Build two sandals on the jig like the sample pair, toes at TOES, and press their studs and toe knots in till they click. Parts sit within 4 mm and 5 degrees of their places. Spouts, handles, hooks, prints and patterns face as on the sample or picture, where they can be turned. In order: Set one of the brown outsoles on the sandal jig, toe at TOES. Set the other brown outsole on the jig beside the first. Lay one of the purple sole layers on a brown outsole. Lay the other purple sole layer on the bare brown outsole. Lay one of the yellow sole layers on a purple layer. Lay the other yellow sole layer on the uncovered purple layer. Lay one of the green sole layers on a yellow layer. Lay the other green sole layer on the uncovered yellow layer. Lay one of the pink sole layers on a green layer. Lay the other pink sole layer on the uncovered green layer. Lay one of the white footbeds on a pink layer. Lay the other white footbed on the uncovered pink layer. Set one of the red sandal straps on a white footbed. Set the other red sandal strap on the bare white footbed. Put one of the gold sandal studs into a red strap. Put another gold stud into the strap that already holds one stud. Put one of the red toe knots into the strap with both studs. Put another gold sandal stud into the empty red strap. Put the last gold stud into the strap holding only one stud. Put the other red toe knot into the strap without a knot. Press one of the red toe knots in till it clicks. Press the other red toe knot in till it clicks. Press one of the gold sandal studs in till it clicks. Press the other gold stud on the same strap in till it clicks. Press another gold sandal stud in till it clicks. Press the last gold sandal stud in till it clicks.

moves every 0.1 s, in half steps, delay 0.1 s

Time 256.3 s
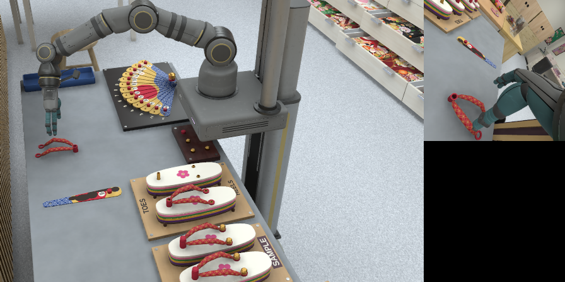C537 R386722564501600498507498400080t513493604i518586605m503586605e452646605

R506496499
hold
hold
hold
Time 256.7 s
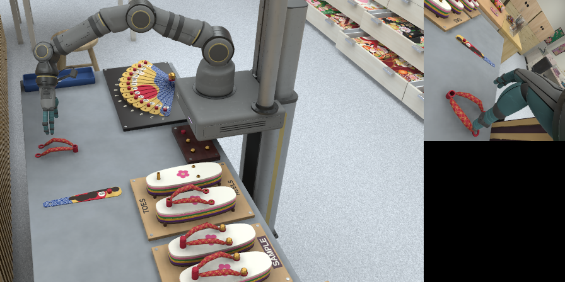C537 R386721564500600498507498400080t513493604i518586605m503586605e452646605

hold
R500518502
R500538502
R500562502
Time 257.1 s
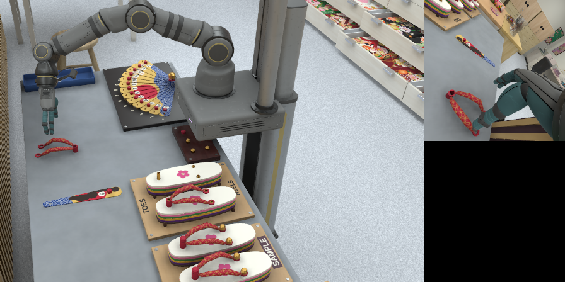C537 R386722564500600498507498400080t513493604i518586605m503586605e452647605

R500578502
R502582502
R500578502
R500564500
